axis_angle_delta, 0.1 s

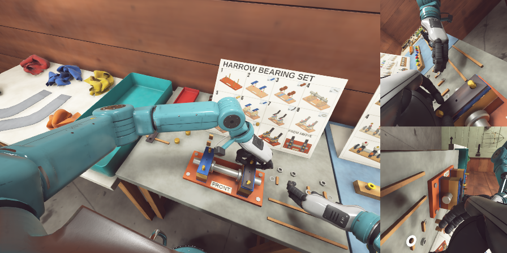R 412 -226 70, 75 5 -65, -4 100 3, 46, tips 15 16 124, 21 77 125, 4 78 125. L 434 -63 81, 4 0 -100, -3 100 0, 14, tips 17 -26 107, 17 -67 108, 6 -44 63. Base. Camera 126 28 564, 61 24 -75, 36 -93 0

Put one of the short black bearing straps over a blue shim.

right position: 0.0 0.0 0.0; gripper: 4.6; thumb: 0.0 0.0 0.0; index: 0.0 -0.1 0.0; middle: 0.0 0.0 0.0
left position: 0.0 0.0 -0.4; rotation: -0.36 -0.93 -0.08 0.1; gripper: 0.0; thumb: 0.0 -1.1 -0.6; index: 0.2 1.2 -0.6; middle: 0.0 0.0 0.0
